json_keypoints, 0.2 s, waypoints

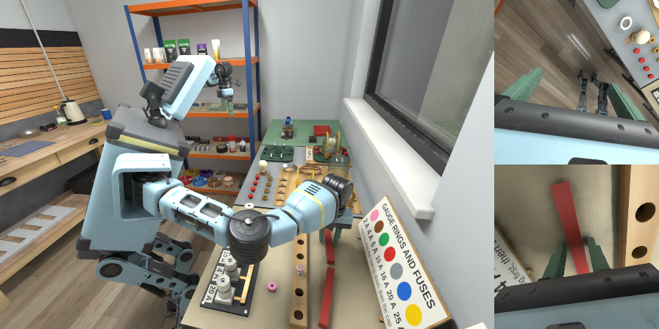R 576 -459 869, 0 0 -100, -83 56 0, 36. L 479 282 1157, 0 0 -100, 0 -100 0, 110. Base. Camera 147 -876 1461, 30 83 -47, 93 -37 -6
{"right": {"points": [575.6, -459.2, 988.5, 598.8, -474.9, 868.5, 552.5, -443.6, 868.5]}, "left": {"points": [478.6, 282.1, 1276.8, 478.7, 217.1, 1156.9, 478.5, 347.1, 1156.8]}, "base": [0.0, 0.0, 0.000]}

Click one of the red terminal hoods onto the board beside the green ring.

{"right": {"points": [575.5, -459.3, 988.5, 583.9, -465.0, 868.5, 567.4, -453.8, 868.5]}, "left": {"points": [478.6, 282.1, 1276.8, 478.7, 217.0, 1156.9, 478.5, 347.0, 1156.8]}}
